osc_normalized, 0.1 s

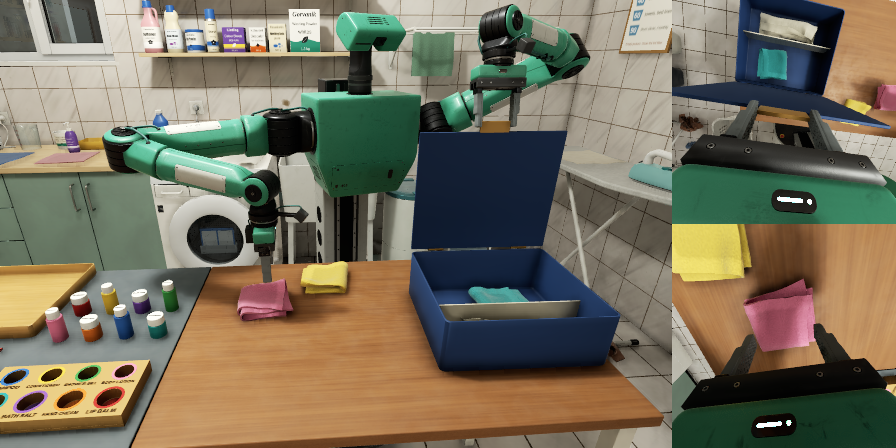R 356 -351 911, -1 0 -100, 98 -19 -1, 80. L 452 184 1253, 23 -6 -97, -26 -97 0, 70. Base. Camera 1227 -449 1391, -88 28 -39, 30 95 0

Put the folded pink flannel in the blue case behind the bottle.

[-0.017, -0.013, -0.044, 0.000, 0.000, 0.000, -0.39, -0.001, 0.001, 0.006, -0.001, -0.014, -0.014, -0.17, 0.000, 0.000, 0.000]
